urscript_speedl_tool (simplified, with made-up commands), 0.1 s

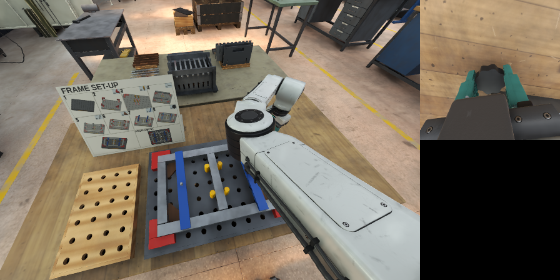R 289 534 433, 0 100 0, 54 0 -84, 43. Base. Head -12 55. Camera 542, 0 82 57, 100 0 0

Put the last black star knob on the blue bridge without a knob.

speedl(in_tool([-0.114, -0.008, -0.199, 0.01, 0.01, -1.19]), a=5)
rq_move(171)
set_base([0.000, 0.000, 0.00])
set_head([0.00, 0.00])
